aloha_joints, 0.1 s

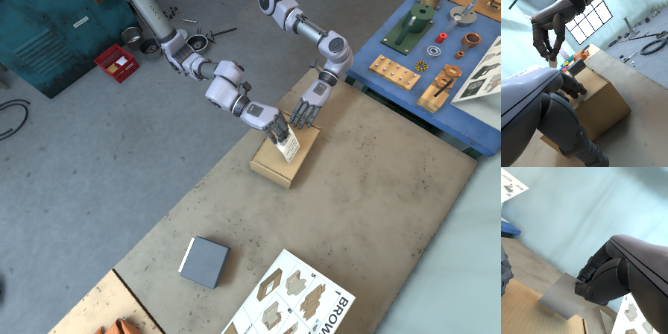R joints 16 -5 103 15 -42 -18, 657 -199 177, 65 14 -74, 73 16 67, 0, tips 16 40 124, 21 50 125, 5 50 125, -11 49 120, -28 48 109. L joints 47 -12 47 51 -80 -80, 623 -46 63, 4 -40 -91, -7 91 -41, 96, tips 15 12 123, 26 -102 125, 5 -106 125, -16 -106 122, -40 -102 103. Torso joints 445. Base. Camera 843 -496 802, -28 22 -93, 72 69 -5
[0.815, -0.217, 0.819, 0.890, -1.401, -1.399, 1.00, 0.015, 0.012, 0.123, 0.026, -0.102, 0.125, 0.005, -0.106, 0.125, -0.016, -0.106, 0.122, -0.040, -0.102, 0.103, 0.276, -0.082, 1.806, 0.260, -0.739, -0.310, 0.00, 0.016, 0.040, 0.124, 0.021, 0.050, 0.125, 0.005, 0.050, 0.125, -0.011, 0.049, 0.120, -0.028, 0.048, 0.109, 0.445, 0.000, 0.000, 0.000]

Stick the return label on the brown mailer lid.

[0.807, -0.224, 0.817, 0.855, -1.406, -1.394, 0.90, 0.015, 0.012, 0.123, 0.024, -0.091, 0.127, 0.005, -0.101, 0.127, -0.016, -0.106, 0.121, -0.039, -0.102, 0.104, 0.272, -0.084, 1.811, 0.258, -0.741, -0.309, 0.00, 0.018, 0.055, 0.118, 0.020, 0.040, 0.120, 0.005, 0.045, 0.122, -0.011, 0.049, 0.121, -0.028, 0.048, 0.109, 0.445, 0.000, 0.000, 0.000]
